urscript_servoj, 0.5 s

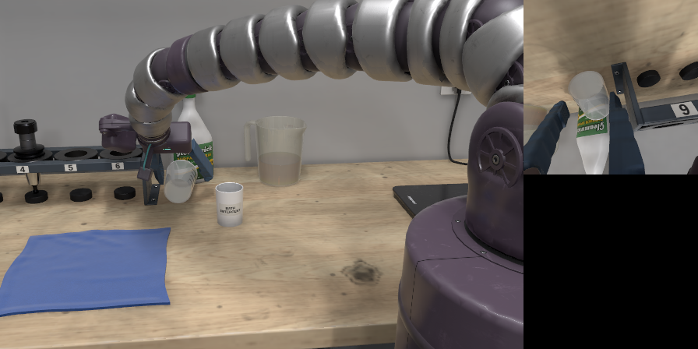R joints -10 32 -20 3 -44 18 72, 775 420 48, 66 -2 -75, 3 100 0, 90. Torso joints 331. Camera -405 329 487, 93 -10 -35, -11 -99 0
servoj([-0.1719, 0.5522, -0.3559, 0.0552, -0.7737, 0.3126, 1.2624])
rq_move(57)
set_torso([0.331])

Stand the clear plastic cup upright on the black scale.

servoj([-0.1903, 0.5632, -0.3417, 0.0545, -0.8057, 0.3079, 1.2843])
rq_move(74)
